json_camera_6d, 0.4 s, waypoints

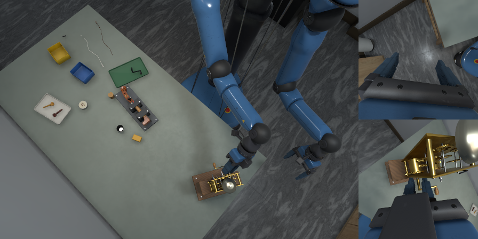R 200 208 923, -37 71 60, -82 6 -57, 20. L 526 218 1040, -22 57 79, -27 -81 51, 94. Base. Camera 1165, 3 -28 -96
{"right": {"position": [0.200, 0.208, 0.923], "rotation": [0.438, 0.704, -0.559, -0.821, 0.060, -0.568], "gripper": 0.020}, "left": {"position": [0.526, 0.218, 1.040], "rotation": [-0.935, 0.101, -0.339, -0.273, -0.815, 0.511], "gripper": 0.094}, "base": [0.000, 0.000, 0.000]}

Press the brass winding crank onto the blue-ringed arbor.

{"right": {"position": [0.210, 0.192, 0.910], "rotation": [0.422, 0.705, -0.570, -0.844, 0.077, -0.530], "gripper": 0.027}, "left": {"position": [0.526, 0.219, 1.040], "rotation": [-0.935, 0.101, -0.339, -0.273, -0.815, 0.511], "gripper": 0.094}, "base": [0.000, 0.000, 0.000]}
